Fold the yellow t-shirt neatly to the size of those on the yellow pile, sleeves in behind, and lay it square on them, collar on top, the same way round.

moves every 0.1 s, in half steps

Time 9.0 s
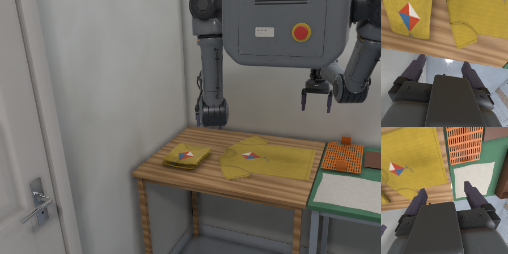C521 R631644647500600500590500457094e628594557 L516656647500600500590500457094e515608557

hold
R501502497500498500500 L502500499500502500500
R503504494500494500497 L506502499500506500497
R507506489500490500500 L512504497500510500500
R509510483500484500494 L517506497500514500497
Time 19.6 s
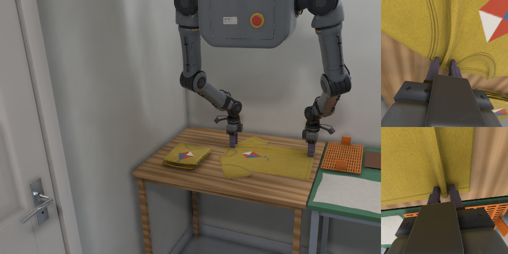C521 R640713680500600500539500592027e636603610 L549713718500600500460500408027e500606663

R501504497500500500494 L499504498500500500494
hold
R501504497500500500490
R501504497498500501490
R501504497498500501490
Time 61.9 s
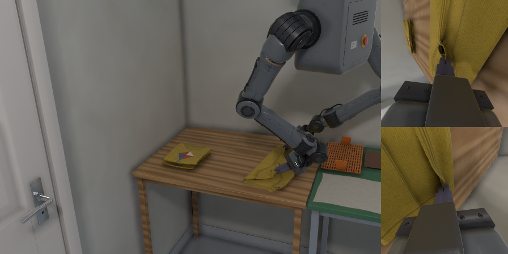C521 R613710701442571541442429541002e709618642 L587708634433558547547582467002e554619608

hold
hold
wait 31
R497498502500500500519 L498498501500500500514
R495494503 L497496502
R493492504 L495494503e494502494
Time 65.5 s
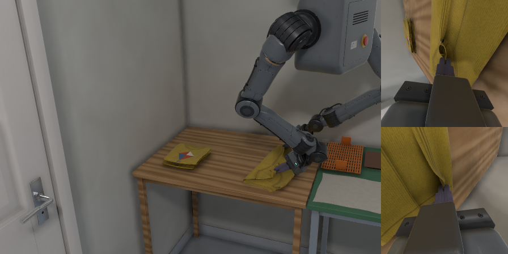C521 R612709701442571541442429541002e709619643 L587707635433558547547582466002e553619608

R494492506 L497494502e493502492
hold
hold
R502500496 L503500498
R508500493 L509500495
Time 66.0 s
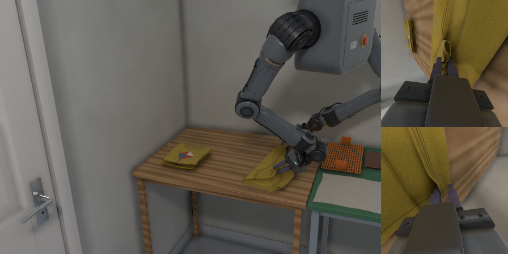C521 R612708701442571541442429541021e709619643 L587706635433558547547582466016e552619607

R513500490 L515500489
R519500489 L520502486
R518500487 L520502486
R518498487 L522500487
R518496487 L521498485499500498500
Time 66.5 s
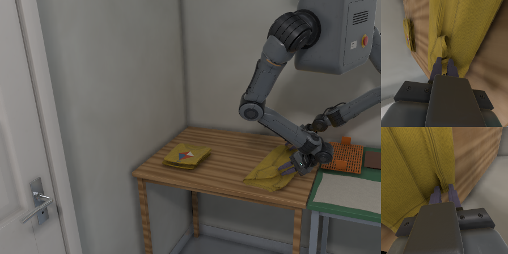C521 R617708698442571541442429541021e712616641 L592707631433558547547581466016e556621606

R518494487 L522496482498500497500
R516492488 L520494483498500497500e506508487
R515490489 L518492487498500497500
R510488494499500498500 L510492494497500495500
R505486497497500495503 L505490497494500494503
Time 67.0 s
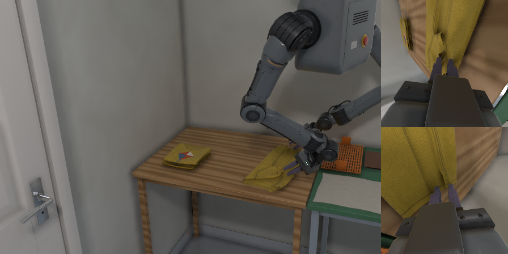C521 R621705695443572540441430542021e716612639 L597705627436562545551578464016e556622604

R502484499494500494500e506494494 L500486500493500492500
R503480498493500492500 L500482500494500490506
R502476496495500491500 L500478500494500490500
R502472499495500491506 L500474500492500491510
R502470499493500492500 L500472500493500492500
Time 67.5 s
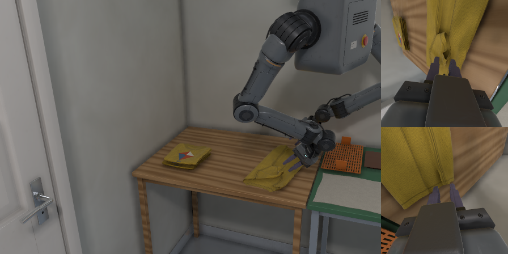C521 R621699695449578536436437545027e718610638 L597698627442571540558571459026e549621601

R502470499496500493500 L500470500495500491500
R502474499497500495500 L500476500496500493500
R499482498496500498500 L500482500497500495500
R500490500499500498500
hold
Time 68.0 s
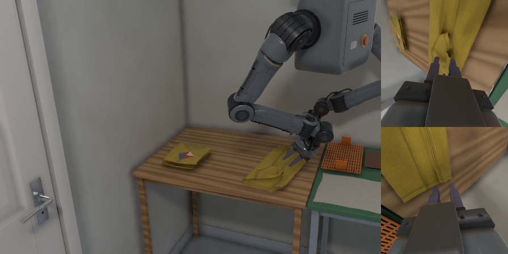C521 R622693694452581534434441547027e720609639 L597694627446575538561567457026e544619599

L499500498
hold
L498500501500500500497
L495502503499500498500
L489502504495500496500
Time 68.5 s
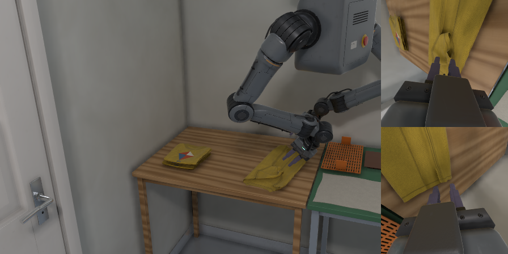C521 R622694694452581534434441547027e720609639 L597694628446576538562566456023e543619598

L481504507493500492490
L475506512494500490485
L473508513493500488500
L472510512490500487493
L474510511490500487500
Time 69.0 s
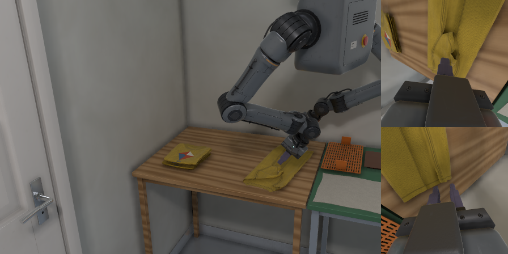C521 R622694694452581534434441547027e720609639 L589696631455584531568555452000e535617592

L476512510492500486500
L477514509492500486500
L479514508490500487500
L480518509490500487500
L479522508490500487500
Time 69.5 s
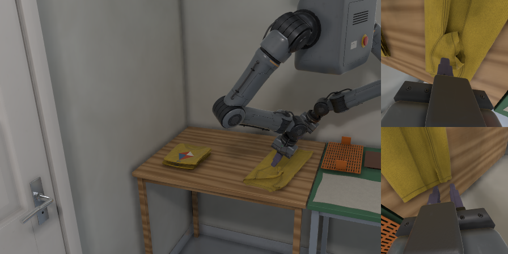C521 R622694694452581534434441547027e720609639 L584700633465590524574543448000e530617579

L481524507493500488500
L484524505493500488500
L491522505493500488500
L497524499492500491500
L501524495496500493500
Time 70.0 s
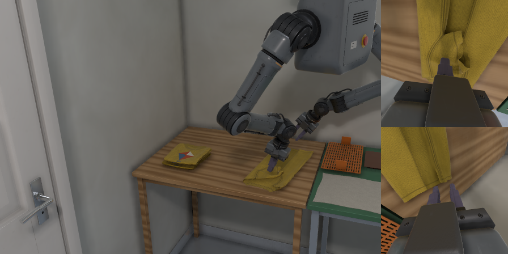C521 R622694694452581534434441547027e720609639 L580707634476596516578529445000e533620569

L505522493496500493500
L505514493
L511508491498500497500
L511504491
L512502488
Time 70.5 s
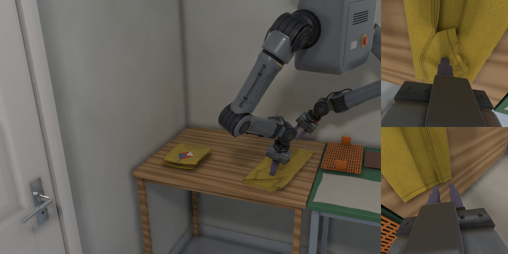C521 R622694694452581534434441547027e720609639 L582710632479597514579525444000e535620568

L513500486
L513500486
L514502485
L514502485
L514500485
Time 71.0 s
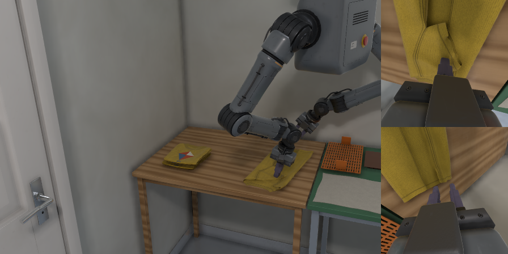C521 R622694694452581534434441547027e720609639 L586710627479597515579526444000e534620568

L513500486
L513500486501500502500
L513500486
L514500487501500502500
L513500486501500502500
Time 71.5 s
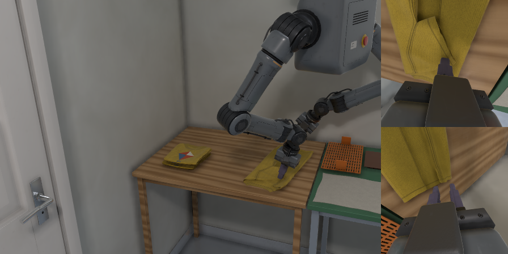C521 R621694694452581534434441547027e720609639 L590710624478596515579527445000e534620570

L513500486501500502500
L511498487501500502500
L511498487501500502500
L510496489501500502500
L510492489501500502500
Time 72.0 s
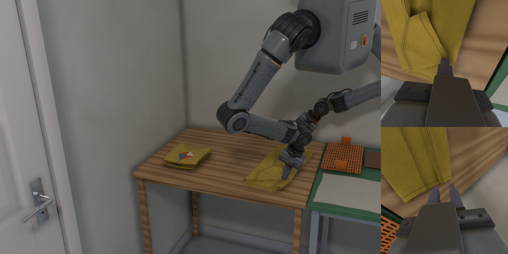C521 R622694694452581534434441547027e720609639 L593709620476596517578529445000e533619573

L508486490501500502500
L504482495501500502500
L502480499
L500478500
L498474501
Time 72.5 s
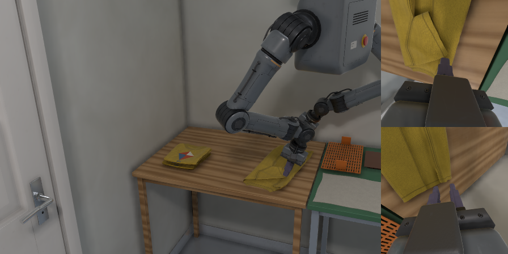C521 R622694694452581534434441547027e720609639 L594704619475595517578530445000e533619572

L498468504
L496466505
L494464506
L492464507
L494472506
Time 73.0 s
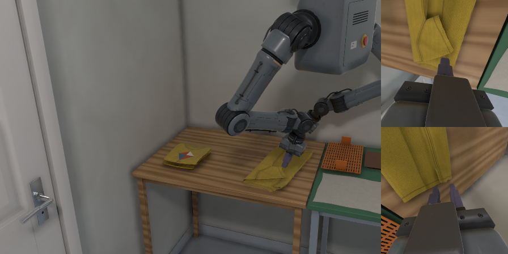C521 R621694694452581534434441547027e720609639 L592694620475595517578530445000e532619566

L496480505
L497490502
hold
hold
hold
R492500502499500498500 L495500507
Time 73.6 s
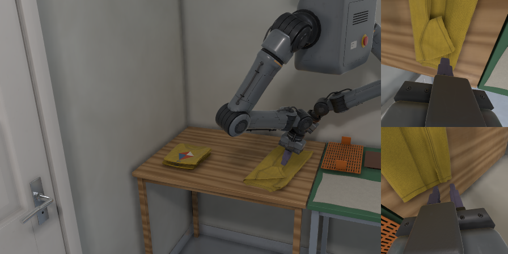C521 R622694694452581534434441547027e720609639 L592692621475595517578530445000e532618564

R484500505498500497500 L487498514499500498510
R475498505495500496500 L479498519499502498506
R468498505494502494503 L471498526498502497508
R458498508493502492500 L462498534498502497500
R451498508492502491500 L456498540496502498500
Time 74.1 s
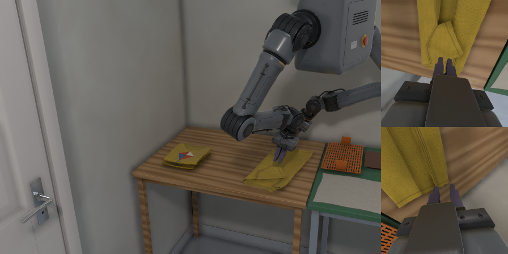C521 R614693696456584531432446550027e714615641 L585692627478596516578527444004e536620556

R445496509492504491500e442540508 L451498547495504496505
R442496511491504489500e434542511 L448498549497504495507
R439498510491502489500e433542521 L444496551497502495500
R438496513491502489500e434538529 L442496555497502495504
R443494513491504489500e432532535 L445496553497502495500
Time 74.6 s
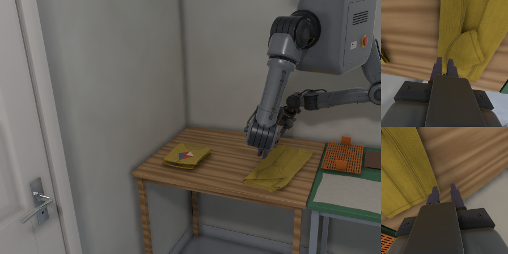C521 R599693698465590526429456555030e696626646 L572691639483598512578521441015e557628549

R442496511491504489500e432528538 L444494551495504496503
R439496510491502489503e428526540 L443496549495504496500
R440496512491502489500e426522541 L444496551495502496503
R440496512491504489500e425516539 L444496551495502496500
R439496510491504489500 L444496551497502495504
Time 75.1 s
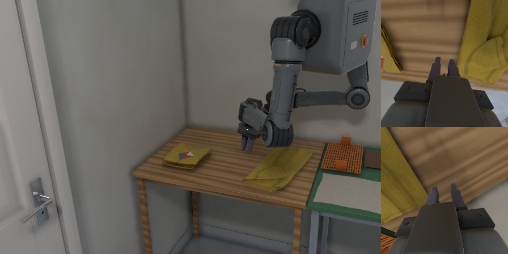C521 R583692702476595518426470560033e676633657 L557691653488599508577514437021e571633564

R439496510491502489500 L445496548497502495500
R441494509491502489500 L446496550495504496503
R441494509491504489500 L447496552495504496500
R439494510491504489500 L446494550497502495503
R439496510489502490503 L445494548497502495500
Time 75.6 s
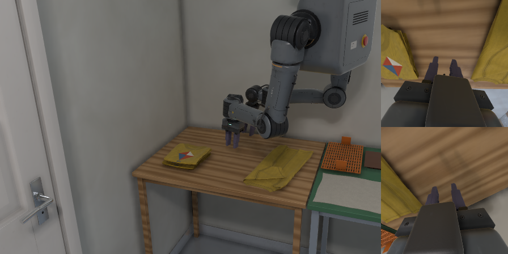C521 R564690705488599510426484565033e654633665 L540690669494600504575507435031e570631584

R441496509489502490500 L446496550495504496503
R445496509491502489500 L449496548495504496500
R450494510494502490500 L453496542498502497500
R458496508493502492500 L462498534498502497500
R466498506494502494500 L470498527
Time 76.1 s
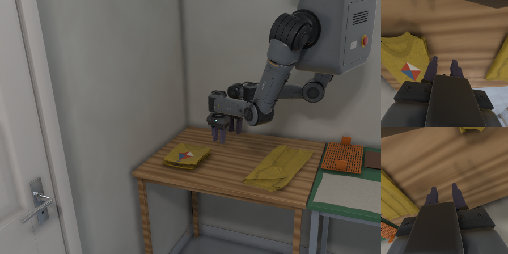C521 R549689707498600502426497568036e633627671 L527689681499600500573501432034e559625601

R474498503 L478498522499500498500
R483498503498502497500 L485498514499500498503
R494500501 L492500507
hold
R502500499
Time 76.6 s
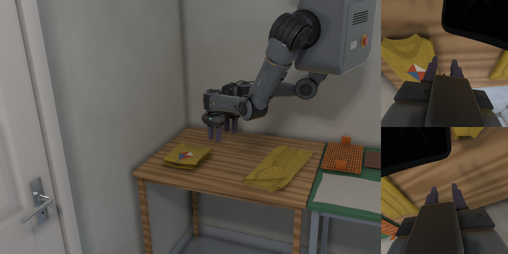C521 R545689708500600500427500568036e627624673 L523689685500600500573500432034e556622605

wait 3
R500500500
hold
hold
B500501498
B500503493
B499506487
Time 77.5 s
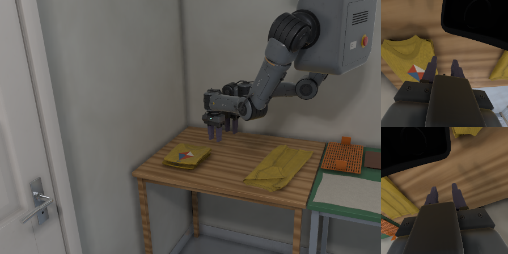C521 R546689709500600500428500570036e628624672 L523689685500600500572500431037e555622605

B498510480
B498513472
B498515465
B498518459
B497521453
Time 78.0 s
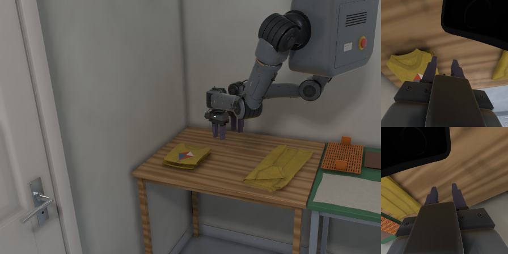C521 R554688712500600500436500577036e631624666 L529689691500600500564500423037e551622608

B497524448
B497527442
B497529437
B497530433
B497531430
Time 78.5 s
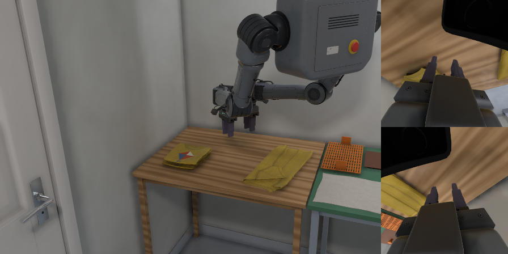C521 R569689714500600500456500590036e634624652 L541689700500600500545500411037e543622614

B497533426
B496535423
B496536421
B497536420
B497537419
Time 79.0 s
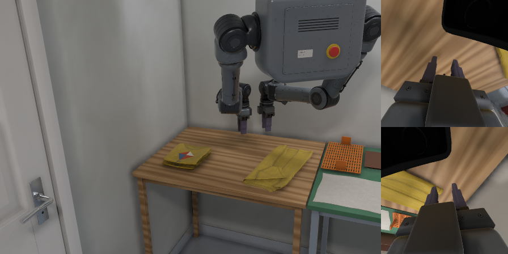C521 R591689712500600500484500599036e634624634 L559689707500600500516500401037e536622625

B497537418
B496537419
B496536420
B497535421
B497535424
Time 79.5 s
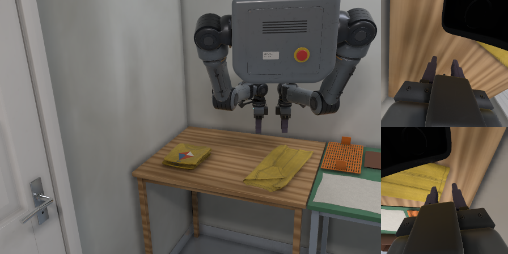C521 R612689704500600500516500599036e629624616 L580689709500600500485500401037e533622638

B497533427
B497531430
B497530434
B497528438
B497526443
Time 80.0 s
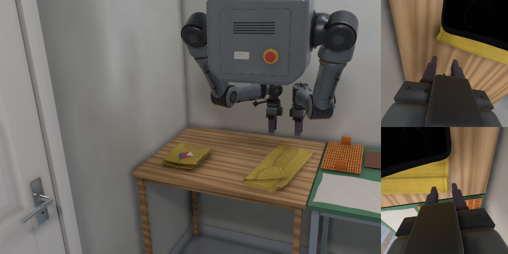C521 R628689691500600500544500590036e619624603 L599689705499600500457500410037e533622649

B497523449
B497520455
B497518461
B498515467
B499512473
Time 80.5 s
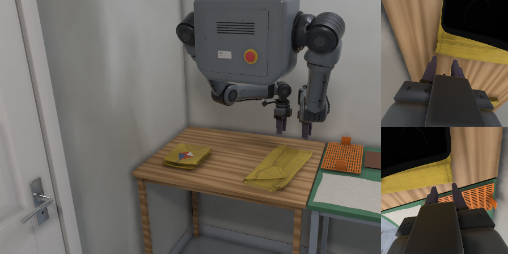C521 R634689682500600500557500582036e612624596 L608689701500600500443500418037e534622656

B499509480
B499506487
hold
hold
hold
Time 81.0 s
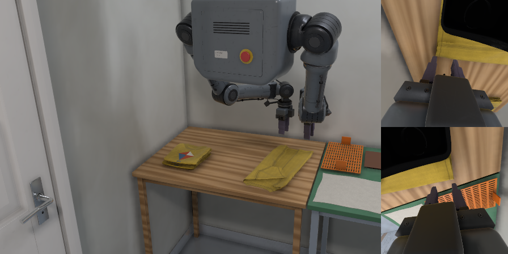C521 R636689680500600500560500580036e610624595 L610689700500600500441500419037e535622658

hold
hold
R498506501 L498506501
R499514503 L497514502
R499522505 L496522505
R497528506500498500500 L496528505500498500500
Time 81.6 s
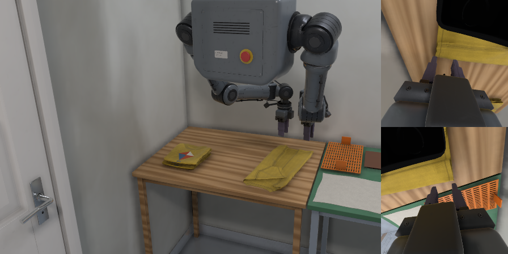C521 R635692681500600500560500580036e610623596 L609692700500600500441500419037e534621659

R497534506 L494534506
R497540506500498500500 L493540504
R496542505 L497540502500498500500
R498540504502498499500 L499540503
R501538502 L499540503
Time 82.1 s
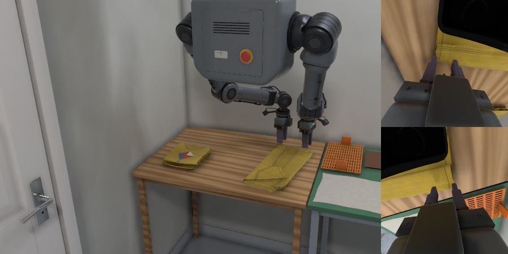C521 R635702683500600500558500581036e610621600 L608702701499600500442500418037e534620663

R500538500 L498538501
R500534500 L500534500
R500528500 L500528500
R500520500 L500520500
R500514500 L500514500502500499497
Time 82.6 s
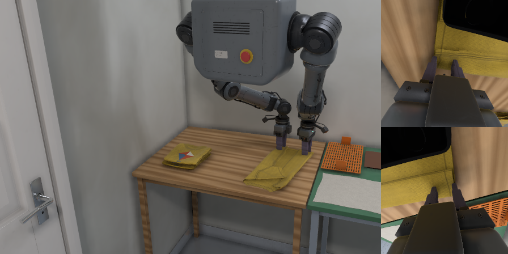C521 R635711682500600500558500582036e611619604 L608711701500600500442500418037e537617665

hold
hold
L500502500500500500496
hold
L502500499500500500503
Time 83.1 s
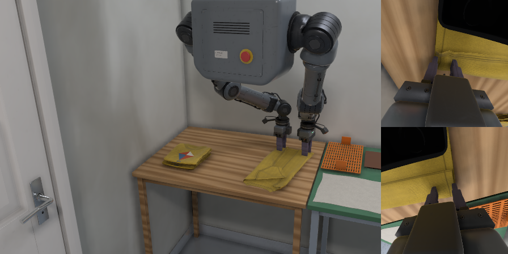C521 R635712683500600500558500581036e611618604 L608712702500600501442500418034e538617665

hold
L500500500
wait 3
R500502500
L500504500
R500502500
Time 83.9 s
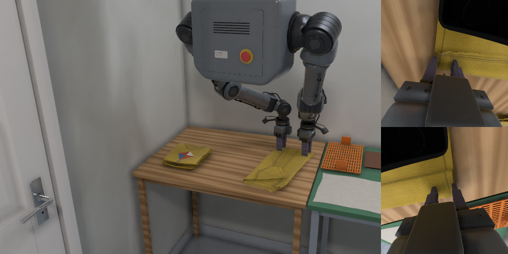C521 R635712683500600500558500582036e611618604 L608712702500600501442500418036e538617665

R500504500 L499504498
L499506498
hold
R499504498
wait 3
R499504498500500500492 L499506498498500501492
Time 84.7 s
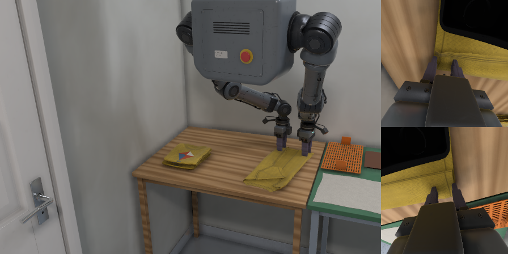C521 R635712683500600500558500581036e611618604 L608712702500600501442500418036e538617665

hold
R499506498
R499506498
L496506498500500500500
R498504497498500501503 L495504496
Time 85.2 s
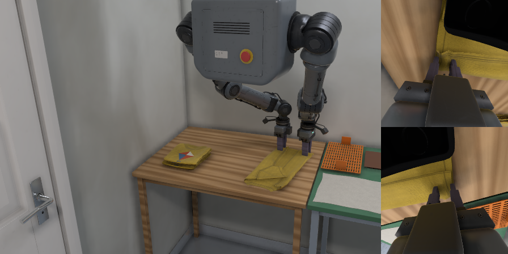C521 R635712683501600500558499581029e611618605 L609712702500600500442500418029e538617665

R498504497498500501496 L495504496500500500496
L496506498
R498506497
hold
R498506497500500500493 L495506496498500501493
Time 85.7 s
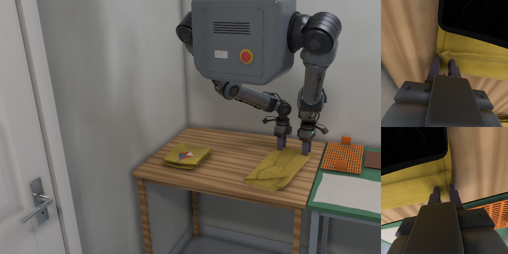C521 R635712683500600500558500581025e611618605 L609712702500600501442501418025e538617665

hold
R498506497500500500494 L495508496500500500495
hold
R497508495500500500493 L495506496498500501493
R499508494498500501493 L495506496498500501493
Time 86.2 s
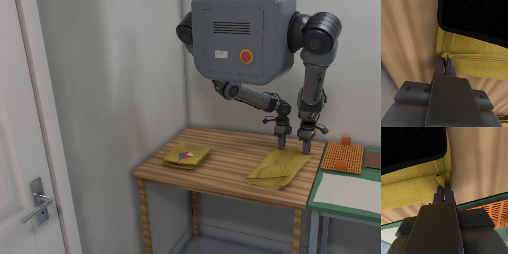C521 R635712683500600500558500582008e611618605 L609712702501600500442501418008e538617665

R500506496
R498506497500500500500 L495508496
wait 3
R500508496
hold
hold
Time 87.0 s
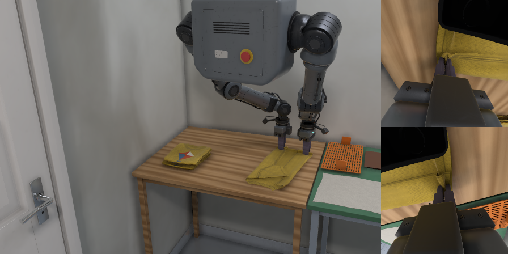C521 R635712683500600500558500582008e611618605 L609712702501600500442501418006e538617665

R499506494 L495508496
hold
hold
hold
hold
hold
hold
L495510496
hold
L495508496
hold
L495506496
hold
L495508496
hold
hold
hold
hold
hold
L495508496
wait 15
L495506496
hold
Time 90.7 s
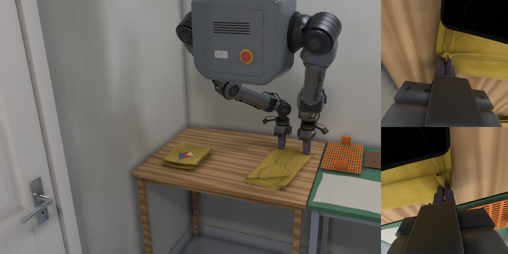C521 R635712683500600501558500582008e611618605 L609712702501600500442501418006e538617665

L495508496
hold
hold
hold
hold
L495506496
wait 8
R500504496 L495504496
R500500496 L495500496
R497494495 L495494496
R497488495 L495486496
R497482495 L495480496
